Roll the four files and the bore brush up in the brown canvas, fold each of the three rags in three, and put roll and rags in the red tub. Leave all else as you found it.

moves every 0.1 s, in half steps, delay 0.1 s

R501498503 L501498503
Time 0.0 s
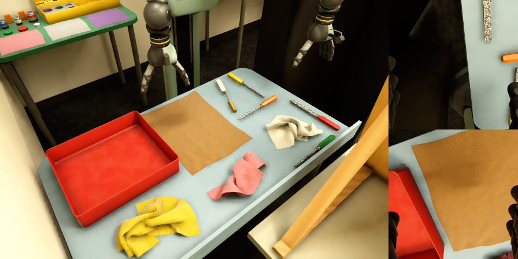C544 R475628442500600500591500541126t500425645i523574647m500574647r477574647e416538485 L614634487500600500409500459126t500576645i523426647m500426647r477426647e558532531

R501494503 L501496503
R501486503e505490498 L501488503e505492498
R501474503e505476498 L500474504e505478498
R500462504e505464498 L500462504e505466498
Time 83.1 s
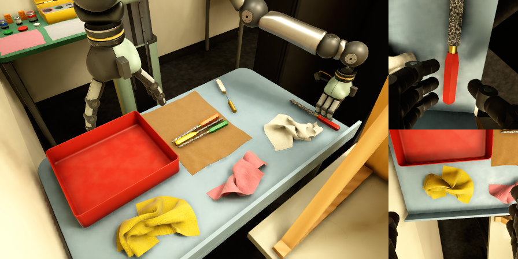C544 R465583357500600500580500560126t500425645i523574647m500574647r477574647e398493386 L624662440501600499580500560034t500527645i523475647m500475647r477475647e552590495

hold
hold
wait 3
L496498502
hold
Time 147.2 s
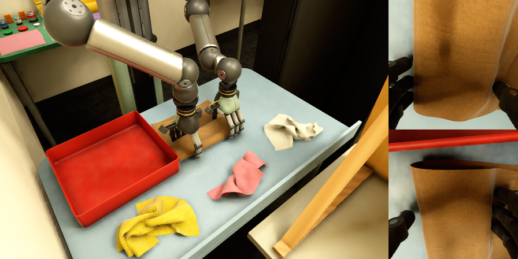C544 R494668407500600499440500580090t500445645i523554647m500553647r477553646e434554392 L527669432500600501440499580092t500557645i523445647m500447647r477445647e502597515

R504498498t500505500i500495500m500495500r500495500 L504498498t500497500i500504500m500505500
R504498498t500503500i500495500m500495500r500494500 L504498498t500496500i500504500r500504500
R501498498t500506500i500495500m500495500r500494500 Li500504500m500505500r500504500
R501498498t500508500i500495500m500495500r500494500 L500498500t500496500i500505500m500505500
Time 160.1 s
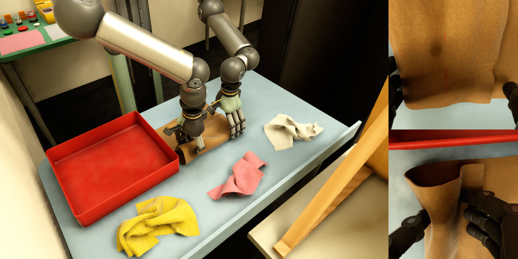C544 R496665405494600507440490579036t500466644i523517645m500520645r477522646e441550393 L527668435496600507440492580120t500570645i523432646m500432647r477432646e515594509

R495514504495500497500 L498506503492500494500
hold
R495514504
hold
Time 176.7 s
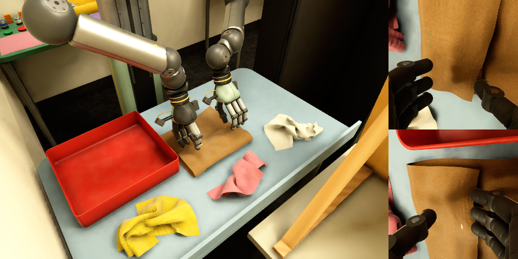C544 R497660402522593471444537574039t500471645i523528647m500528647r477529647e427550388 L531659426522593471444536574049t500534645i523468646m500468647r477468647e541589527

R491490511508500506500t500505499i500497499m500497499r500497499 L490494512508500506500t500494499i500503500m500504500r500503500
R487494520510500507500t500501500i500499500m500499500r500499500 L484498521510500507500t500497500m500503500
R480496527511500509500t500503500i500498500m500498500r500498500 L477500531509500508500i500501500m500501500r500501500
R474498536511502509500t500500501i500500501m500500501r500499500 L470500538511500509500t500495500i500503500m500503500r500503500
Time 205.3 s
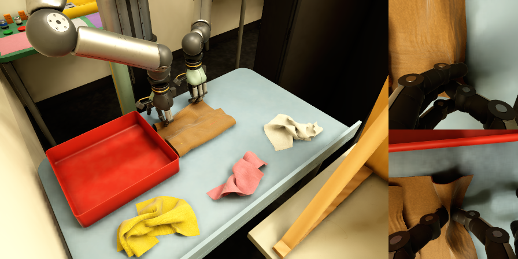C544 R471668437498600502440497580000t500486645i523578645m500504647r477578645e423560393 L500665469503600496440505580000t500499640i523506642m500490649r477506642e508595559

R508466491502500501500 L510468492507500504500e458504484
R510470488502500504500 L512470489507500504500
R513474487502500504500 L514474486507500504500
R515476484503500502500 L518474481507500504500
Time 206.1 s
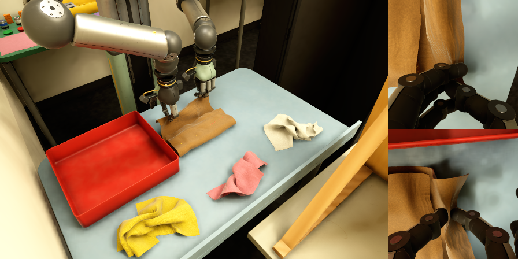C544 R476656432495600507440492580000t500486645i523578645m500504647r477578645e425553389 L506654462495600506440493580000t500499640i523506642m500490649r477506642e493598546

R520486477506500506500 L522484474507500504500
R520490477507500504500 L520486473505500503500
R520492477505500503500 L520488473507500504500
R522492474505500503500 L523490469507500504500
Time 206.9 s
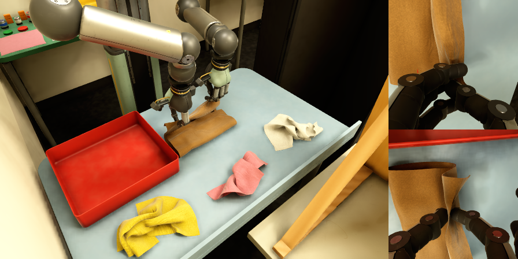C544 R486651420488598516441480578000t500486645i523578645m500504647r477578645e433548389 L517648448488598516442480579000t500499640i523506642m500491649r477506642e494598524

R521494476505500503500 L522494471505500503500
R517494478503500502500 L519494474503500502500e527494463
R515496481503500502500 L516494479502500501500e526494472
R512496486 L513494487502500501500e522494478
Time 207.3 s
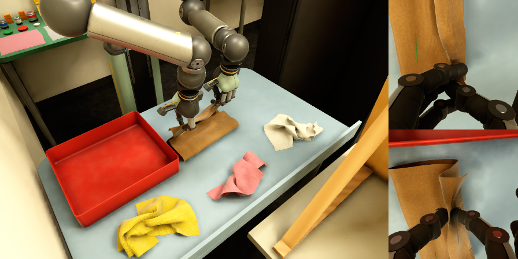C544 R490650414486597520442475578000t500487645i523578645m500504647r477578645e437546390 L521647441485597520442475577000t500499640i523506642m500491649r477506642e498597514

R507496493 L508496491e515496484
R502498497500500500500 Le509498489
hold
hold
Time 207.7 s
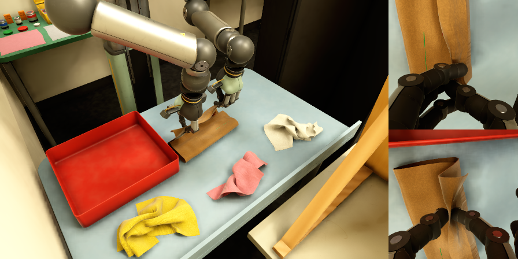C544 R492650412485597521442474577000t500487645i523578645m500504647r477578645e439546390 L523647439484597521442474577000t500499640i523506642m500491649r477506642e501596512

hold
hold
R500498500 L503498499
R501496498 L504496498498500499500
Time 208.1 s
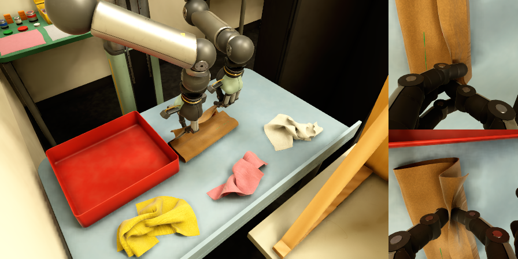C544 R492650412485597521442474577000t500487645i523578645m500504647r477578645e439546390 L523646439485597521442474577000t500499640i523506642m500491649r477506642e501596512

R505494496497500498500 L506492494497500498500
R506492494495500497500 L508488491495500497500
R507490493493500496500 L510486488495500497500
R508488491493500496500 L510486488493500496500
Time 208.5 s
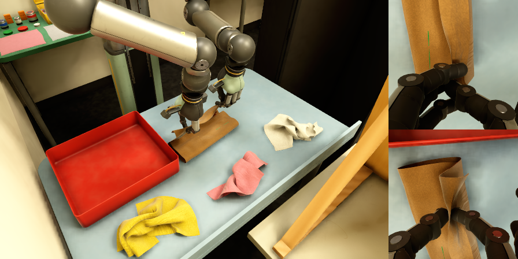C544 R493650411486597520442476578000t500487645i523578645m500504647r477578645e439545390 L525646438486597519442476578000t500499640i523506642m500491649r477506642e502596511

R508490488493500496500 L510486488493500496500
R507490490493500496500 L510486488493500496500
R507490493493500496500 L510488488493500496500
R507492493495500497500e502488497 L509488489495500497500
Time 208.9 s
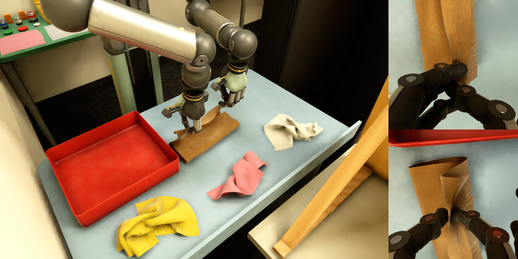C544 R495647408489598514441482579000t500487645i523578645m500504647r477578645e438544389 L528642434489598514441482579000t500499640i523506642m500491649r477506642e504596510

R503494495497500498500 L507490493497500498500
R501494498 L505494496497500498500
R500498500498500499500
hold
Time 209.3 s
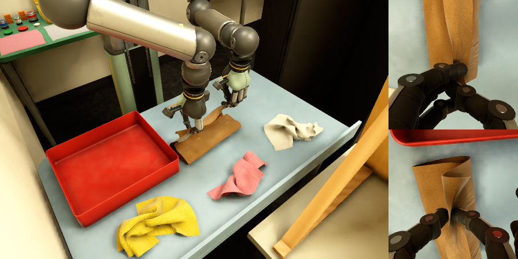C544 R496646406491599512441485579000t500487645i523578645m500504647r477578645e438542388 L529641432491599511441486579000t500499640i523506642m500491649r477506642e505595510

hold
hold
hold
R499498502
hold
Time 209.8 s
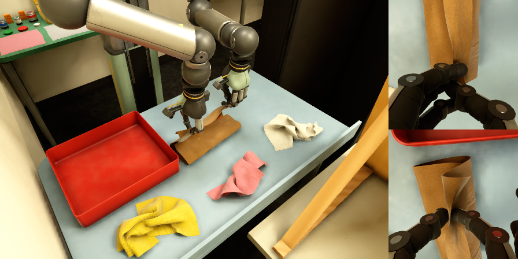C544 R496646406491599511441486579000t500487645i523578645m500504647r477578645e438542388 L529641432491599511441486579000t500499640i523506642m500491649r477506642e505595510

L499496502
R499496502 L499494502
R499492502498500499500 L499492502497500498500
R499488502497500498500 L499488502495500497500
R498486503495500497500 L499486504494500494500
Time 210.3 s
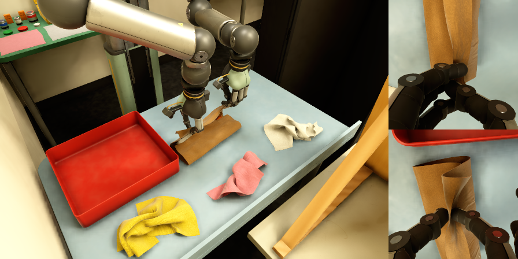C544 R496646406492599511441486579000t500487645i523578645m500504647r477578645e438542388 L529640432492599510441487579000t500499640i523506642m500491649r477506642e504596510

R499484504495500497500 L501482503494500494500
R501482503495500497500 L501482503492500494500
R499480502495500497500 L499480502492500494500
R499480502496500495500 L499480502492500494500
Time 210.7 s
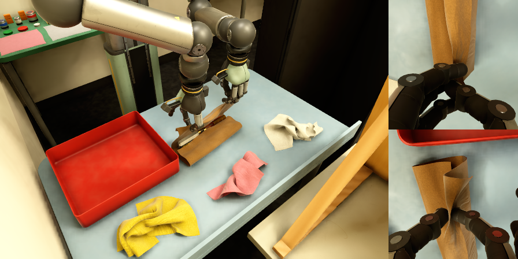C544 R496643406494600507440490580000t500486645i523578645m500504647r477578645e436540387 L530637432496600505440493580000t500499640i523506642m500491649r477506642e505596513

R499480502496500495500 L500478500490500493500
R499480502495500497500 L499478502492500494500
R499482504495500497500e497482493 L499480504492500494500
R501484503495500497500e502478494 L501482503492500494500
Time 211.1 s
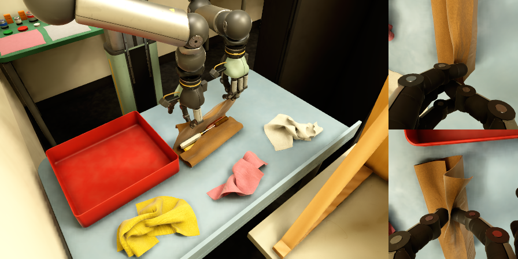C544 R496639406497600504440495580000t500486645i523578645m500504647r477578645e434538385 L530632431501600499440501580000t500499640i523506642m500491649r477506642e505597516

R499486502495500497500e503478495 L499484502493500496500
R498488503e501484496 L499488502495500497500
R499492502498500499500 L499492502
R499496502 L500494500499500497500
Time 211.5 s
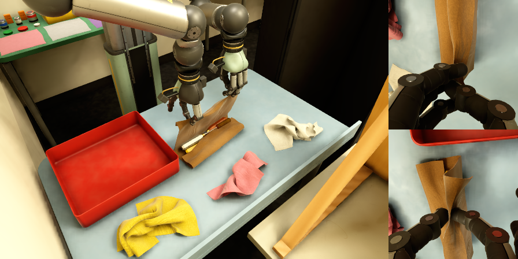C544 R496636406499600501440499580000t500486645i523578645m500504647r477578645e434534384 L530629432504600494440507580000t500499640i523506642m500490649r477506642e506597519

hold
L501498503
hold
hold
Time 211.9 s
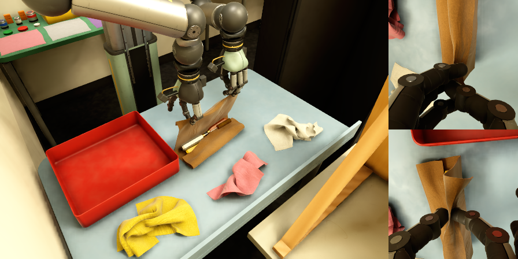C544 R496636406500600501440499580000t500486645i523578645m500504647r477578645e434534384 L530629431505600494440508580000t500499640i523506642m500490649r477506642e507597519

hold
R502500497498500499500 L502500497
R507502493 L506502492
R512506486498500499500 L513506484501500503500
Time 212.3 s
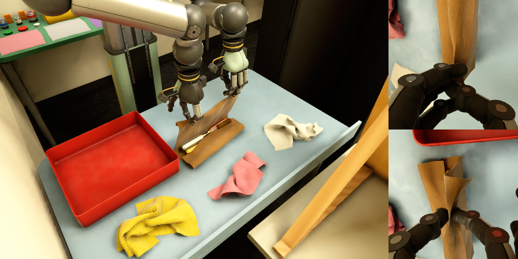C544 R497636405500600500440500580000t500486645i523578645m500504647r477578645e434534384 L530629431505600494440508580000t500499640i523506642m500490649r477506642e507597519

R516508479497500498500 L517510478502500504500
R519510474 L519514474503500502500
R519512474497500498500 L520514473503500502500
R519514474 L522516474503500502500
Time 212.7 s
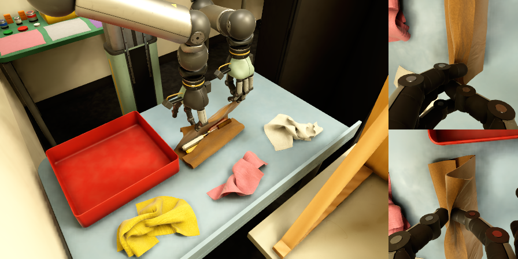C544 R501638400501600499440502580000t500486645i523578645m500504647r477578645e436534384 L534632426503600496440505580000t500499640i523506642m500490649r477506642e508596513

R518514476 L521516476503500502500
R516514479 L518516476503500502500
R514516483502500501500 L517518478503500502500
R514518483503500502500 L516522479503500502500
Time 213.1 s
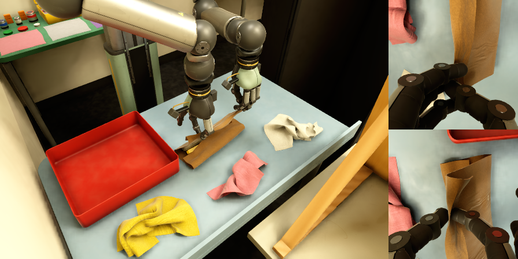C544 R504641395501600498440502580000t500486645i523578645m500504647r477578645e439536386 L538635420501600499440502580000t500499640i523506642m500490649r477506642e510594506

R515518481505500503500 L516526479504500505500
R514520483507500504500 L516528479506500506500
R511522483506500506500 L515528481505500503500
R510522485506500506500 L513526484505500503500
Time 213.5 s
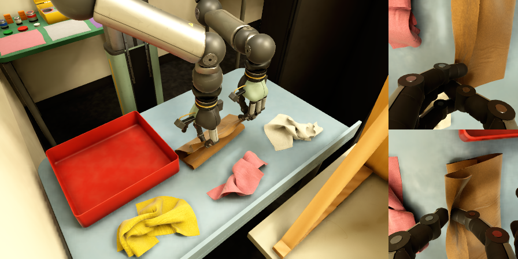C544 R507646391499600502440497580000t500486645i523578645m500504647r477578645e444538389 L542641415498600503440496580000t500499640i523506642m500491649r477506642e513591499

R511522488505500503500 L512526486505500503500
R508524491505500503500 L510530488503500502500
R506526492505500503500 L509534489503500502500
R506530492503500502500 L508536491505500503500
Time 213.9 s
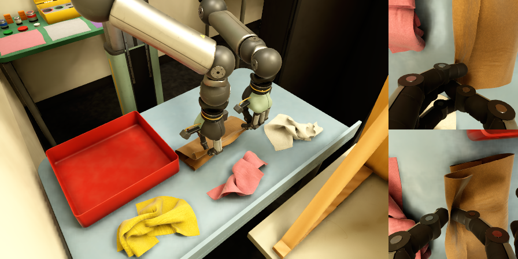C544 R510652388495600508440491580000t500486645i523578645m500504647r477578645e451541394 L545649411495600507440491580000t500499640i523506642m500491649r477506642e516587493

R507530490503500502500 L507536490504500505500
R506530492502500504500 L506536492502500504500
R503526495502500504500 L504532493502500501500
R501518498 L505522496502500501500
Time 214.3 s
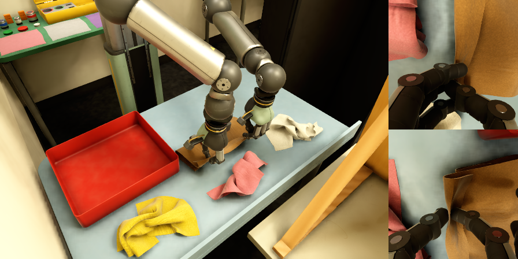C544 R511659386492599510441487579000t500486645i523578645m500504647r477578645e460546403 L546657409492599510441487579000t500499640i523506642m500491649r477506642e519583487

R501508498500500500500 L501512498
R500502500 L498504499500500500500
hold
R495496504
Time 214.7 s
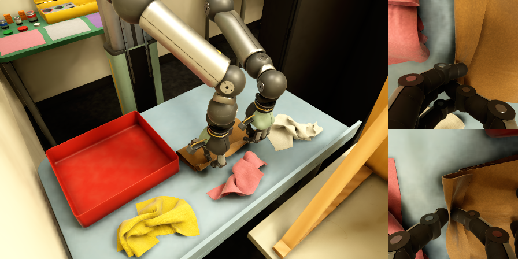C544 R513662385492599511441486579000t500486645i523578645m500504647r477578645e466550411 L547661408491599511441486579000t500499640i523506642m500491649r477506642e520581484

R495496504500500500500
hold
hold
hold
